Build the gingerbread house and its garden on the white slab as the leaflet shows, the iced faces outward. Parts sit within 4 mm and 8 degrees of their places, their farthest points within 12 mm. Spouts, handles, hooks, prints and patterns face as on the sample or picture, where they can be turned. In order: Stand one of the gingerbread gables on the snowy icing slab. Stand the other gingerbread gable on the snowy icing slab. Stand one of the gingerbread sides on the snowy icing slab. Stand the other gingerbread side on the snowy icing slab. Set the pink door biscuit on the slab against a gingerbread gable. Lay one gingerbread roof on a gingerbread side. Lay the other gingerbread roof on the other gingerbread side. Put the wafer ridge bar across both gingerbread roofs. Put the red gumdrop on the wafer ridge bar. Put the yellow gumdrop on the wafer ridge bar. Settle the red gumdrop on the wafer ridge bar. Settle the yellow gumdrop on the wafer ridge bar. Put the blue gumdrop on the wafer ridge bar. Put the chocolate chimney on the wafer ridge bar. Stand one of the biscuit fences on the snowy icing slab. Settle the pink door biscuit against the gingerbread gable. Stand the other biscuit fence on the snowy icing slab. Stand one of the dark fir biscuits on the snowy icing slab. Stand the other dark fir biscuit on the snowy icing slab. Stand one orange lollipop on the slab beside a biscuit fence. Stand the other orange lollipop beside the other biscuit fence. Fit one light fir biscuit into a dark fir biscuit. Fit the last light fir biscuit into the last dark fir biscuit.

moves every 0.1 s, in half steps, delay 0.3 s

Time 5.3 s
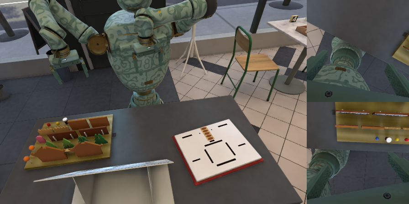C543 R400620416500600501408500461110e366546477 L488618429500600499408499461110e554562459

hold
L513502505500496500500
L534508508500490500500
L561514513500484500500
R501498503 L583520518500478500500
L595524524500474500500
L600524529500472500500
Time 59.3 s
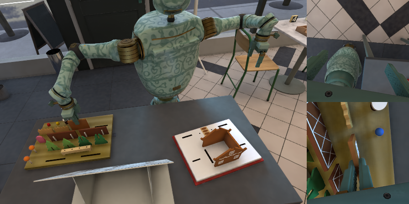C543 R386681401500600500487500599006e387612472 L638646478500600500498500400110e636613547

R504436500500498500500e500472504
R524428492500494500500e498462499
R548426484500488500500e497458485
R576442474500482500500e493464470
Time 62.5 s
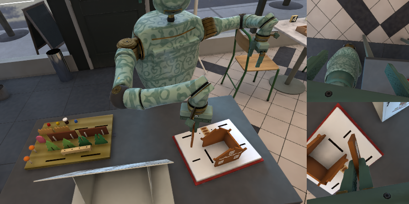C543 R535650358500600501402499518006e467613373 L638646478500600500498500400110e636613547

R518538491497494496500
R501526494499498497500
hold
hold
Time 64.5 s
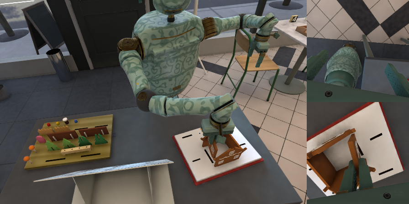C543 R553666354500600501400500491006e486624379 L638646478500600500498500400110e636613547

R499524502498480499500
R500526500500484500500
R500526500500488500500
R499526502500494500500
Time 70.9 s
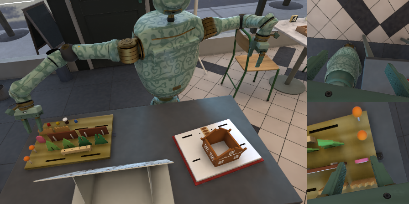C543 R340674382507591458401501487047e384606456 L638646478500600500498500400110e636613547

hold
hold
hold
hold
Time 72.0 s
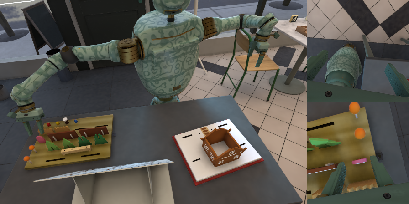C543 R340677381506591458401500487047e384608455 L638646478500600500498500400110e636613547

R500540500
R500538500
R500530500
R500518500
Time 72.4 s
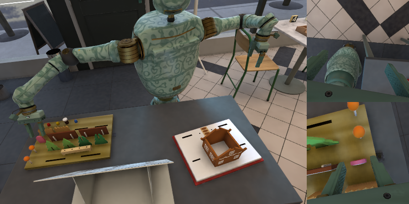C543 R340682381506591458401501487047e384611454 L638646478500600500498500400110e636613547

hold
hold
R501498503500500500485
hold
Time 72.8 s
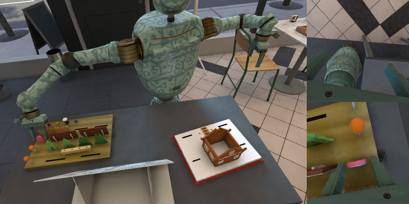C543 R340689381506591458401501487047e385614452 L638646478500600500498500400110e636613547

hold
hold
hold
hold
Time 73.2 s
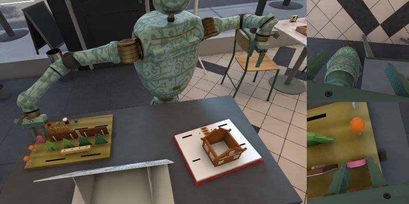C543 R340689381506591458401500487034e385614453 L638646478500600500498500400110e636613547

Re501508503
Re504528509
R500500500e508544511 Le500506500
Re510548507
Re512546504
Re513548500
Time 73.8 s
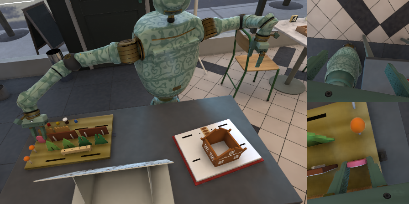C543 R340689381506591458401500487034e385617453 L638647478500600500498500400110e636614547

Re516552495
R500500500e520552492
R500502500e513532493
Re506512496
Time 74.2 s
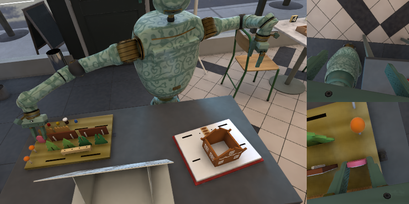C543 R340688381506591458401500487034e387627454 L638646478500600500498500400110e636614547

hold
hold
hold
R501486503
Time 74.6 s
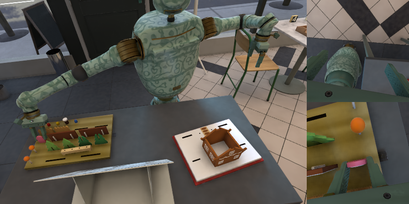C543 R340688381506591458401500487034e390634453 L638646478500600500498500400110e636614547

R501468503
R500450500
R500440500
R504422500502500501500
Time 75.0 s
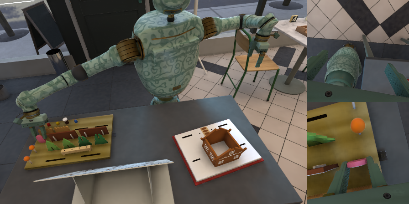C543 R340687382506591458401500487034e390634453 L638646478500600500498500400110e636614547

R516410499504500500500
R547424500509500500500e494466529
R580450501513500502500e500478540
R598476501515500501500e501480538
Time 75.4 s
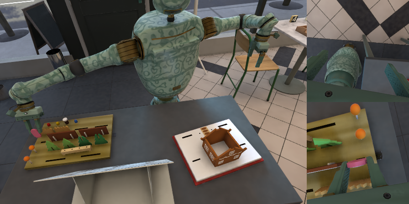C543 R340672382505591459401500487034e388628456 L638646478500600500498500400110e636614547

R606494500518500500500e499474529
R608502499518500500500e498472517
R610502500518500500500e495468504
R609502502518498500500e494466495
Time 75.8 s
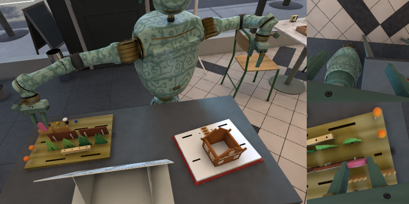C543 R355663382504594466401499487034e387621463 L638646478500600500498500400110e636614547

R610502500518498500500e492462485
R610502500518500500500e491462473
R612502501518500500500e491462464
R610502500515498501500e494466450
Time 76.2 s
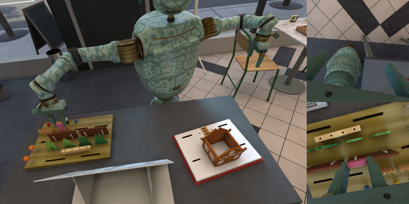C543 R381663382502598481401499487034e386615465 L638646478500600500498500400110e636614547

R610502500513498500500e496472442
R611504498512496499500e498480434
R609506498509496500500e502486427
R609508498507494499500e505492424
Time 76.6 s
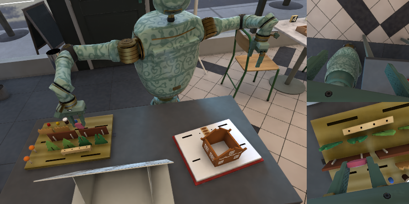C543 R404663382500600493401499487034e384606457 L638647478500600500498500400110e636614547

R609508498505492498500e510496420
R611508498503492499500e514500415
R609508498501492498500e525504407
R609512498501492498500e532506402
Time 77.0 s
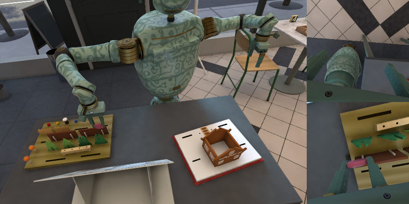C543 R427665382499600499401499483034e384603442 L638646478500600500498500400110e636614547

R608514495501492498500e540512399
R608514495499492497500
R607516497498492499500
R607516497496492498500
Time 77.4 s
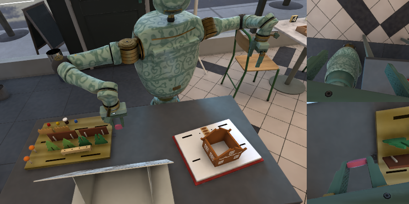C543 R448667382499600500402499478034e389604422 L638646478500600500498500400110e636614547

R607516497496494498500e578512410
R608514495495494497500e583510417
R609512493491494495500e589514427
R608512495489496495500
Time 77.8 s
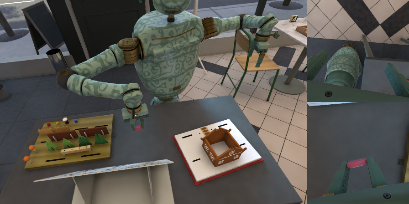C543 R474671381499600499404499472034e402608400 L638646478500600500498500400110e636614547

R609512493488498494500
R609510493485500494500
R609508493483500494500
R608506490481500493500
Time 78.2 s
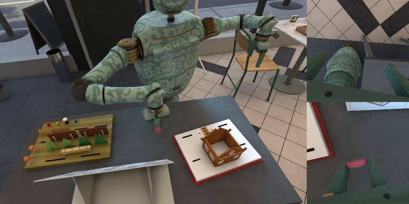C543 R497674379502600493405499469034e422611384 L638646478500600500498500400110e636614547

R608504490483500494500
R608504490483500494500
R610502491481500493500
R608500490481500493500
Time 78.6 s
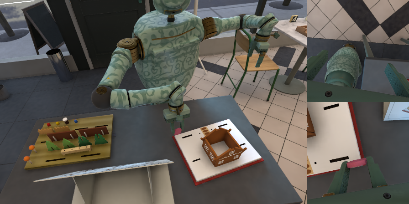C543 R521676378505598481405499469034e445614375 L638646478500600500498500400110e636614547

R608500490483498494500
R601506491483498494500
R588514491485500494500
R557526493491500495500
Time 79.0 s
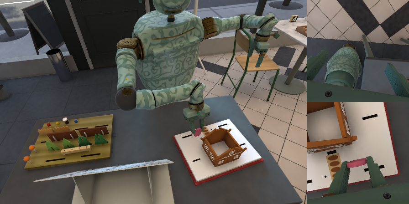C543 R545677377509595469405499469034e468615373 L638646478500600500498500400110e636614547

R523532494495500497500
R504522493
R499508497
hold
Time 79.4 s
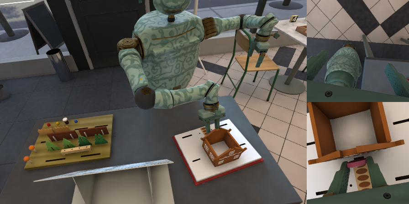C543 R561680376512592462405499469034e485619377 L638647478500600500498500400110e636614547

hold
R498506499503500499500
R498514499
R498518499503500499500
R497518501
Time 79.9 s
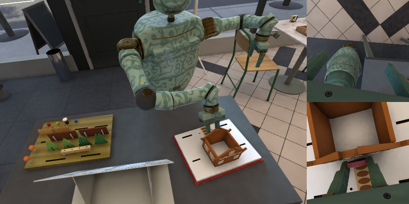C543 R561683375512591461405499469034e486621378 L638647478500600500498500400110e636614547

R497516501
R499516502
R500514500
hold
